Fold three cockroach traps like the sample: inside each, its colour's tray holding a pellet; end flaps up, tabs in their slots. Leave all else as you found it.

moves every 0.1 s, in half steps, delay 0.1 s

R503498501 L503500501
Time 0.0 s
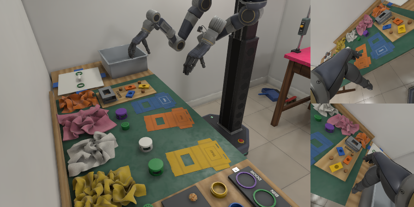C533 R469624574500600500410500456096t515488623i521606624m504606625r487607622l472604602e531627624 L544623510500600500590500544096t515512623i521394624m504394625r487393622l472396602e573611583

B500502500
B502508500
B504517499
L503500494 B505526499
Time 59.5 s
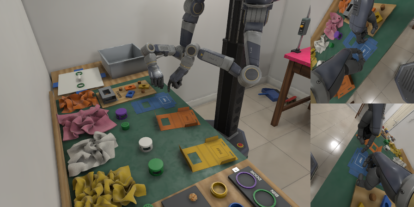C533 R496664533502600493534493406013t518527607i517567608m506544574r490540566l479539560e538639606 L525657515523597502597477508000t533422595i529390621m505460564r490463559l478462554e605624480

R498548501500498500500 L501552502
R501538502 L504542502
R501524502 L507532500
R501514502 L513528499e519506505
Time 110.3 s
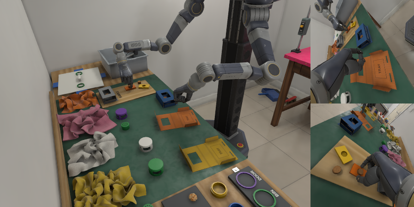C533 R450665553500600500537500407022t515522624i516573625m507544565r490542558l478541552e507622602 L524655470483596480558493419000t533422595i529390622m505460564r490463559l478462554e619616470

Ri499502500m499500506r500500504
Rt500498500m499500505r500500502l501500502
Rm500499504r500500502
hold
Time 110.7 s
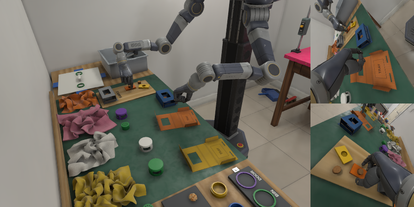C533 R450665552500600500537500407032t515515624i515579625m506544573r490541562l478540556e507622602 L524655470483596480558493419000t533422595i529390622m505460564r490463559l478462554e619616470

Rr500500502l500500502
Rr500500502
Rl500500502
hold
Rr500499501
R503500501
R502508499
R501516497t500504500i500496500
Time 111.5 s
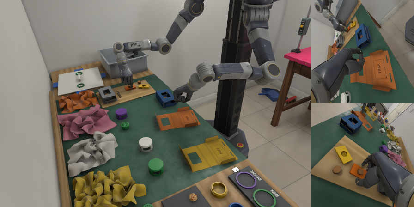C533 R450665552500600500537500407032t515515624i515579625m507543574r490540566l478540559e507622602 L524655470483596480558493419000t533422595i529390622m505460564r490463559l478462554e619616470

R502512499t500505500i500495500
R503504501500498500500i500495500
Rt500504500i500495500
R501500502t500504500
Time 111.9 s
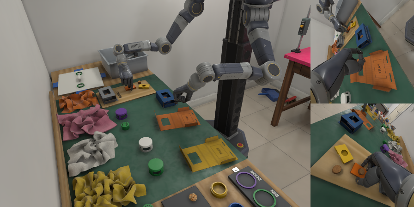C533 R450668552500600500537500407026t515519624i515575625m507543574r490540566l479540559e507622602 L524655470483596480558493419000t533422595i529390622m505460564r490463559l478462554e619616470

Rt500504500i500495500
Rt500501500i500499500
Rt500505499i501494499m500500499r500500499l500500499
Rt501510498i502489498m500500497r500500497l500500497
Rt501513497i502487497l501500497
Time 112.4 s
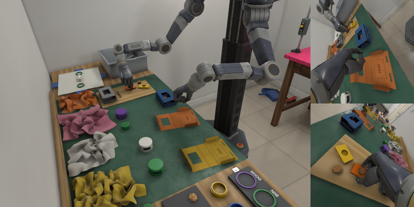C533 R449668552500600500538500407023t515521625i515573625m507543574r490540566l478540559e507622602 L524655470483596480558493419000t533422595i529390622m505460564r490463559l478462554e619616470

Rm500500497r500500497
Ri502486497m500500497r500500497l501501498
Ri501487498m500500497r500500497l500500498
Rt501512498m500500497r500500497l500500498
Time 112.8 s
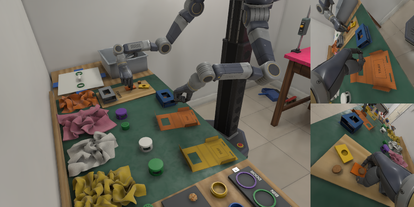C533 R449668552500600500538500407021t515522624i515572625m507543569r490540562l479540556e507622602 L524655469483596480558493419000t533422595i529390622m505460564r490463559l478462554e619616470

R503498501m500500497r500500497l500500498
R503486501
R503472501500504500500i502487497m500500497r500501497l500501498
R502450499500516500500
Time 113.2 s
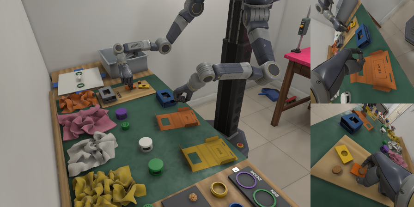C533 R450666552500600500537500407021t515522624i515572625m507543566r490540559l479540553e507622602 L524655470483596480558493419000t533422595i529390622m505460564r490463559l478462554e619616470

R509440495500530500500
R533448474500546500500t501513497m500501498r499501499l500501499 L503498501
R556466449500556500500
R569482436500560500500
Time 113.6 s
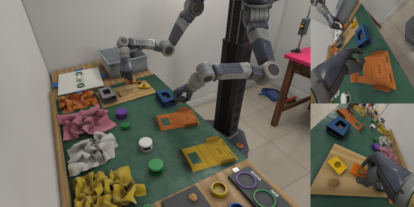C533 R454655548500600500511500401021t515521624i515571625m507544563r490541557l478541552e512626602 L524655470483596480558493419000t533422595i529390622m505460564r490463559l478462554e619616470

R573492431500562500500m500501500r500502499
R573498431500562500500
R573498431498562501500
R574498433498560501500
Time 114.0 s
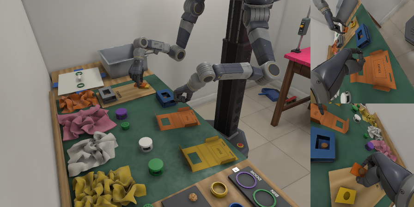C533 R470654533500600501465501406022t515521624i515571625m507545563r490543556l478542551e529635600 L524655469483596480558493419000t533422595i529390622m505460564r490463559l478462554e619616470

R574498433499560498500
R572500432499562498500
R572500432498562501500
R572498432500562500500
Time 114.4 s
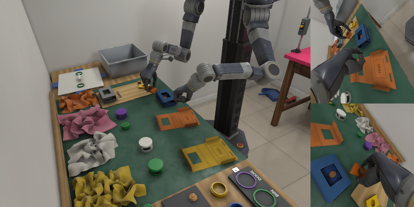C533 R486654517500600500427500432022t515521624i515571625m507545563r490543556l478542551e538638597 L524655469483596480558493419000t533422595i529390622m505460564r490463559l478462554e619616470

R568498434500560500500
R560498444498552501500
R547498458498540501500
R526498478500522500500
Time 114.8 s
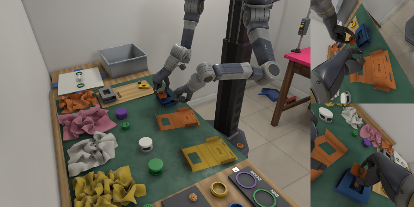C533 R500654503499600500406499467022t515521624i515571625m507545563r490543556l478542551e539635585 L524655469483596480558493419000t533422595i529390622m505460564r490463559l478462554e619616470

R509498495499508498500
hold
hold
hold
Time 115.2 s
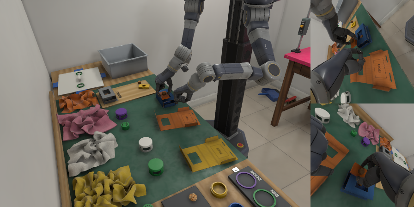C533 R502654501500600500404500473022t515521624i515571625m507545563r490543556l478542551e539633581 L524655469483596480558493419000t533422595i529390622m505460564r490463559l478462554e619616470

hold
R499500503
R498500504
hold
hold
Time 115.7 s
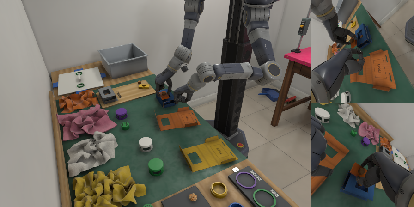C533 R501654501500600500404500473022t515521624i515571625m507545563r490543556l478542551e539633581 L524655469483596480558493419000t533422595i529390622m505460564r490463559l478462554e619616470

hold
B500503499
B499512497
B498524494
B496536491
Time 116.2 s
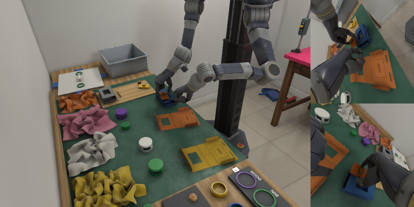C533 R502654501500600499404500473022t515521624i515571625m507545563r490543556l478542551e540633580 L524655469483596479558493419000t533422595i529390622m505460564r490463559l478462554e620616468

B495545489
Rt502513497i501488497 B495552487
B495556486
B495557486
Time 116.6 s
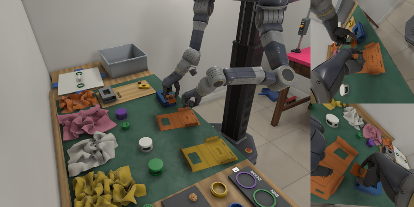C533 R513654490500600500403500477022t515521624i515571625m507545563r490543556l478542551e553633568 L534655457482596480555493417000t533422595i529390622m505460564r490463559l478462554e629616454

B495555486
B496551487
B496544489
R499498505500500500500 B497534491
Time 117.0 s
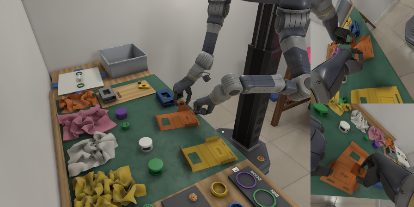C533 R525654475500600500402500481022t516522624i515571625m507545563r490543556l478542551e568633551 L545655441481596481551493414000t533422595i529390622m505460564r490463559l478462554e640616434

B498523494
B499511497
hold
hold
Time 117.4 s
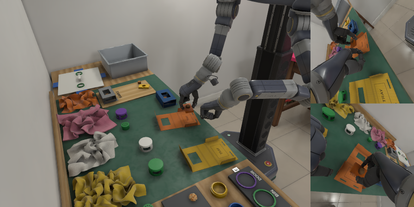C533 R530654468500600500402500483022t516522624i515571625m507545563r490543556l478542551e575633544 L550655434481596482550493413000t533422595i529390622m505460564r490463559l478462554e644616425

hold
hold
hold
Rt500513498
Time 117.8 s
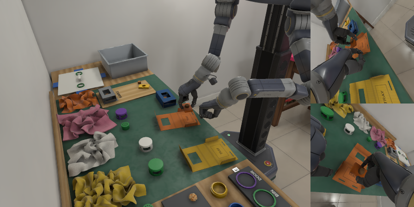C533 R529654469500600500401500483022t516522624i515571625m507545563r490543556l478542551e575633544 L549655435481596481550493413000t533422595i529390622m505460564r490463559l478462554e644616426

hold
hold
R499522505
R500544507
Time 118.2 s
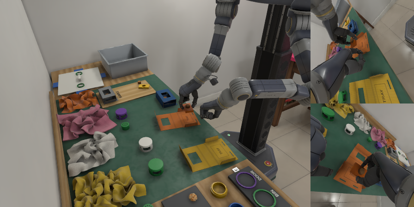C533 R530654469500600500402500483022t516521624i515571625m507545563r490543556l478542551e575633544 L549655434481596481550493413000t533422595i529390622m505460564r490463559l478462554e644616426

R502554508500502500500
R501550506
R500538504
R500528504
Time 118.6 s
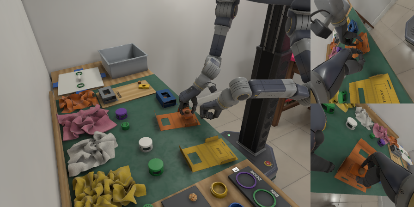C533 R530664469500600500401500484022t516521624i515571625m507545563r490543556l478542551e577635547 L549655434481596481550493413000t533422595i529390622m505460564r490463559l478462554e644616426

R499516503
R499508503t500510498i501490498
Rt500503500i500497500
Rt500499500i500501500
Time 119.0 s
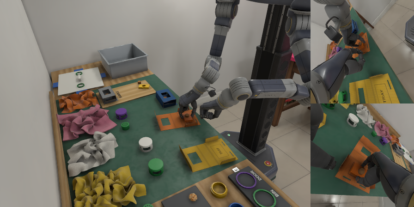C533 R530669470500600500401500484022t516521624i515571625m507545563r490543556l478542551e578635548 L549655434481596481550493413000t533422595i529390622m505460564r490463559l478462554e644616426

Rt500498500i500502500
Rt500497500i500503500
Rt500496500i500504500
Rt500495500i500505500m500499505r500498504l501498502
Rm500499506r500499504l500499503
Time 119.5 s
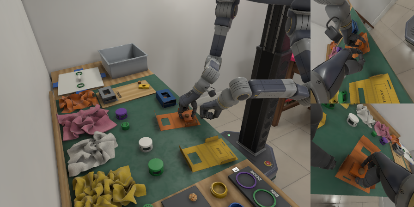C533 R529669470500600500401500484029t516517625i515576625m507545563r490543556l478542551e578636548 L549655434481596481550493413000t533422595i529390622m505460564r490463559l478462554e644616426

Rm500500506r500498507l501498506
Rm500500506
Rm500499505r500500504l500500503
Rt499500500r500500502l500500502
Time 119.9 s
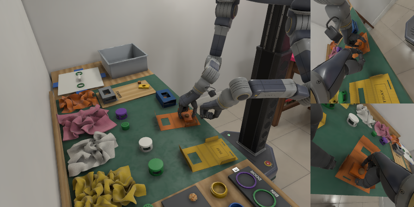C533 R530669470500600500401500484032t516514625i515579625m507544571r490540563l479539557e578636548 L549655434481596481550493413000t533422595i529390622m505460564r490463559l478462554e644616426

R501496502m500500502r500500502l500500502
R501484502
R499468503t500505500i500496500r500500502 L499500505
R495452503499500498500t500512500i500488500 L489508520498500497500
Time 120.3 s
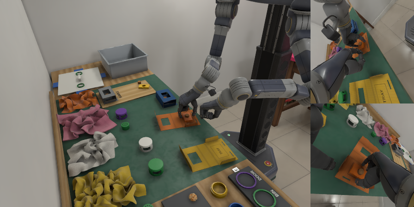C533 R530667470500600500401500483032t515514625i515579625m507544574r490541565l478539559e578635548 L549655434481596481550493413000t533422595i529390622m505460564r490463559l478462554e644616426

R480446502501500497500t500512500i500488500 L480518537498500492500
R449460504501500495500t500502500i500498500 L474522547497500490500
R417480505t500506499i501494499m500500499r500500499l500500499 L475522545497500490500
R404494503500500496500t500501500i500499500m499500500r500499500l500499500 L484514528
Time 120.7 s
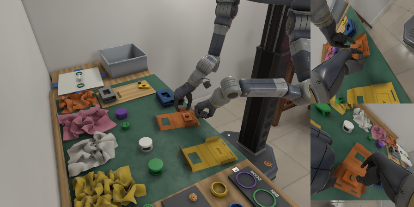C533 R522658470503600500401503483018t515524625i515569625m507544574r490541566l478539559e574633545 L545659442487597480549489414000t533422595i529390622m505460564r490463559l478462554e638616426

R403498504501500495500t501505499i501494499r500500499
R405498505501500495500t500501500i500499500r500500501
R409498503500500496500t500503499i500497499r500500499l501500500
R419498504t500507499i500494499m500500498r500500498l501501498
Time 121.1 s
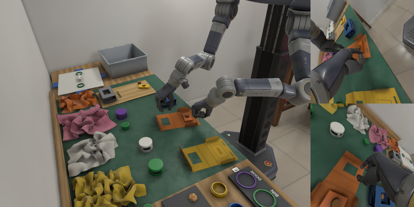C533 R500657470507600502402507484012t515527624i516565625m506544574r490540566l478539559e564626540 L544661444488597479549488414000t533422595i529390622m505460564r490463559l478462554e636615427

R435498503499500498500t500501500i500501500m500500501r499500500l501500500
R464498502t500504500i500497500m500500499r500500499l500500499
Rt500497501i500503501m500500502r500500501l500500501 L502498503
Ri499502501l500500501
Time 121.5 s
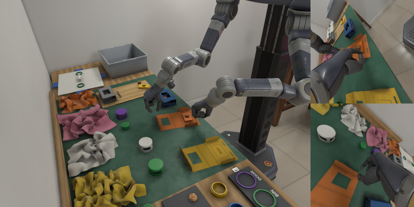C533 R488657470509600501402509483007t515531624i516563625m506544573r490540565l479539559e557620536 L543661444488597479549488414000t533422595i529390622m505460564r490463559l478462554e636616427

Rr500500501
hold
hold
L499498503
L499498503
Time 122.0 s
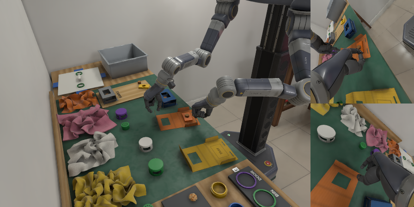C533 R489657470508600501402509483011t515529624i515566626m506543574r490540566l479539560e557620537 L544661444488597479549488414000t533422595i529390622m505460564r490463559l478462554e636616427

hold
hold
R501514502i500499500 L503522501
R503532501t500503500i500496500 L504544500
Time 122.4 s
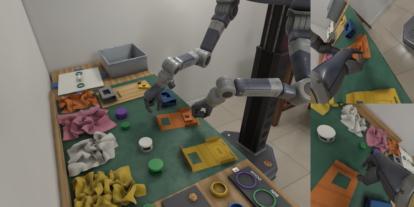C533 R489658470508600501402508483011t515529624i515566626m506543574r490540566l479539560e557620537 L543661444488597479549488414000t533422595i529390622m505460564r490463559l478462554e635616427

R511538503499500503500t500505499i500495499m500500499 L504544500
R516534504499500505500t500503500i500496500m501500500 L503530501
R511526503499500503500t500502499i500497499m500500499 L504520500e500500500
R503518501500500496500t500505499i501494498m500500498r500500498l500501498 L504522500
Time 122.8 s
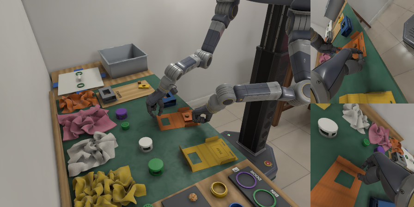C533 R491666471506600501402507483005t515532624i515561625m507543574r490540566l479539560e560623538 L544668444487597481549489414000t533422595i529390622m505460564r490463559l478462554e637618429

R498510501t500503500i501495500m499500500r500500501l501500500 L502520499
R497504502i500500501m500500501r500500501 Li501501500
Rt500501501i499504501r500500501l500500501
Rt500502501 Li500503501
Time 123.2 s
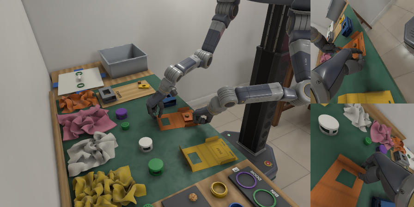C533 R491668470509600501402509483000t515535624i516558625m506543574r490540566l479539559e560622538 L544669443486598483549492413000t533422595i529388620m505460564r490463559l478462554e637618429

Rt500503500
Rt500505500i500502500 Li501504501
Rt500505500 L500516504i501505502
hold
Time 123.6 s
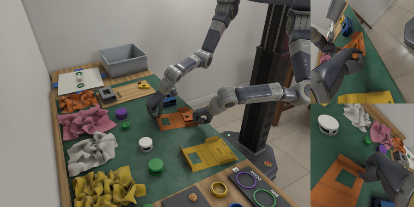C533 R491667471509600501402509483000t515539624i515562625m506544574r490540566l478539559e560622538 L544669443486598483549492413000t533422595i528388620m505460564r490463559l478462554e637618429

Rt500501500i500498500
Rt500505498i501493498m500500499r500500499l501500499 Li501505502
Rt499502500i500496500m499500500r499500500l501500500
Ri500497500m499500500r499500500 Li501505502
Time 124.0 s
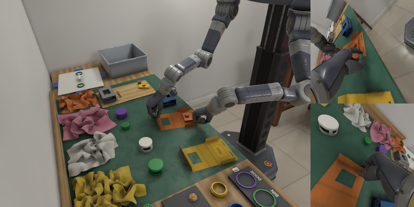C533 R491667471509600501402509483000t515543624i516558625m506544574r490540566l479539559e559622538 L544669443486598483549492413000t533422595i529389621m505460564r490463559l478462554e637618429

Rt500501500i500501500
Rt501506497i501495498m501500498r501500498l500500499 Li501506502
Rt502511495i502491496m501500497r501500497l500500497
R501496502501500502500i501490496l501500497
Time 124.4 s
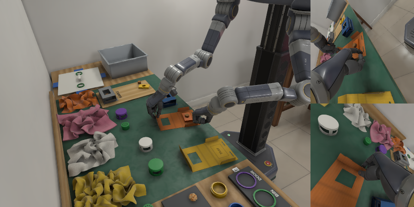C533 R491667471509600501402509483000t515544624i516558625m506544573r490540565l479539559e559622538 L544669443486598483549492413000t533422595i529389621m505460564r490463559l478462554e637618429

R506478503498500517500t501510496m500500497r500500497
R515458505494500534500i501491497m500500497r500500497l501501498
R530440508492500549500m500500497l500500498
R546430510491500559500m500500497r500500497l500500498 Li500506503
